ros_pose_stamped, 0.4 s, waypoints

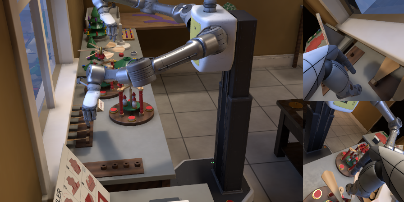R 543 -336 352, 1 -2 -100, -42 91 -2, 14, tips 15 30 135, 16 72 136, 7 47 80, -11 44 71. L 678 240 132, -1 0 -100, -25 -97 1, 18, tips 14 -26 134, 17 -73 135, 7 -47 80, -11 -43 71. Base. Camera 543 1747 1015, -9 -88 -47, -99 12 -2
right_pose: {position: {x: 0.5429, y: -0.3357, z: 0.3520}, orientation: {x: -0.213, y: 0.977, z: -0.009, w: 0.002}}
right_gripper: {position: 0.0136}
right_thumb: {thumb_x: 0.0151, thumb_y: 0.0296, thumb_z: 0.1346}
right_index: {index_x: 0.0164, index_y: 0.0716, index_z: 0.1355}
right_middle: {middle_x: 0.0072, middle_y: 0.0472, middle_z: 0.0795}
right_ring: {ring_x: -0.0106, ring_y: 0.0436, ring_z: 0.0713}
left_pose: {position: {x: 0.6776, y: 0.2403, z: 0.1321}, orientation: {x: 0.992, y: -0.125, z: -0.003, w: 0.002}}
left_gripper: {position: 0.0178}
left_thumb: {thumb_x: 0.0145, thumb_y: -0.0255, thumb_z: 0.1340}
left_index: {index_x: 0.0166, index_y: -0.0725, index_z: 0.1353}
left_middle: {middle_x: 0.0066, middle_y: -0.0465, middle_z: 0.0802}
left_ring: {ring_x: -0.0111, ring_y: -0.0434, ring_z: 0.0712}
base: {forward: 0.0000, left: 0.0000, turn_left: 0.000}

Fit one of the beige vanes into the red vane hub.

right_pose: {position: {x: 0.5428, y: -0.3361, z: 0.3517}, orientation: {x: -0.213, y: 0.977, z: -0.009, w: 0.002}}
right_gripper: {position: 0.0133}
right_thumb: {thumb_x: 0.0147, thumb_y: 0.0297, thumb_z: 0.1346}
right_index: {index_x: 0.0163, index_y: 0.0714, index_z: 0.1355}
right_middle: {middle_x: 0.0071, middle_y: 0.0473, middle_z: 0.0798}
right_ring: {ring_x: -0.0106, ring_y: 0.0437, ring_z: 0.0705}
left_pose: {position: {x: 0.7011, y: 0.2398, z: 0.0762}, orientation: {x: 1.000, y: -0.015, z: -0.001, w: 0.000}}
left_gripper: {position: 0.0149}
left_thumb: {thumb_x: 0.0150, thumb_y: -0.0291, thumb_z: 0.1339}
left_index: {index_x: 0.0160, index_y: -0.0703, index_z: 0.1357}
left_middle: {middle_x: 0.0066, middle_y: -0.0471, middle_z: 0.0797}
left_ring: {ring_x: -0.0101, ring_y: -0.0434, ring_z: 0.0712}
base: {forward: 0.0000, left: -0.0001, turn_left: 0.000}
